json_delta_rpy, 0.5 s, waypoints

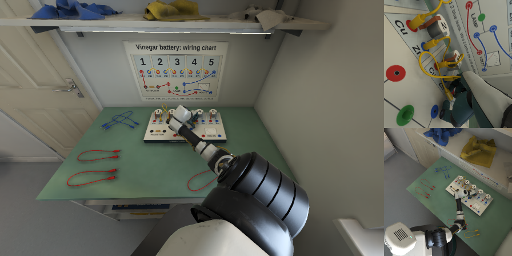R 425 -559 885, -33 -31 -89, 68 -74 0, 11, tips 18 28 106, 17 65 108, 6 44 74, -10 41 66, -21 39 59. Base. Head -50 45. Camera 51 -67 1484, 44 -54 -72, -77 -64 1

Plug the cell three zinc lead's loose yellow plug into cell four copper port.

{"arm": {"position": {"x": -1.2, "y": 0.0, "z": -2.5}, "rotation": {"roll": 0.2, "pitch": 0.5, "yaw": -0.1}, "grip": 0.04, "thumb": {"thumb_x": 0.0, "thumb_y": 5.0, "thumb_z": 0.0}, "index": {"index_x": 1.0, "index_y": -5.0, "index_z": -0.1}, "middle": {"middle_x": 0.0, "middle_y": 0.2, "middle_z": 0.0}, "ring": {"ring_x": 0.0, "ring_y": 0.1, "ring_z": -0.3}, "little": {"little_x": -0.5, "little_y": 0.2, "little_z": -0.5}}}
